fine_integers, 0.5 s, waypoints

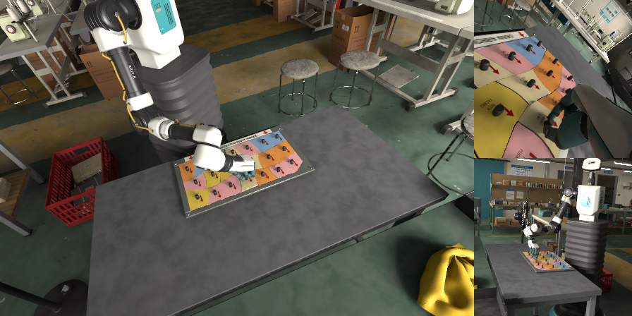R 471 -220 33, 9 6 -99, 50 86 10, 2, tips 15 34 124, 16 58 126, 7 45 66, -10 41 59, -22 40 53. Base. Camera 808 -686 737, -43 55 -72, 86 50 -13
47056,-22026,3304,8091,29646,1251,202,1530,3429,12394,1583,5799,12573,652,4462,6603,-1036,4117,5893,-2156,4007,5315,0,0,0

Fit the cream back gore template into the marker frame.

47242,-21966,3015,8252,30161,676,0,1531,3534,12392,1582,5702,12574,649,4458,6586,-1057,4134,5877,-2112,4006,5304,-12,-30,1
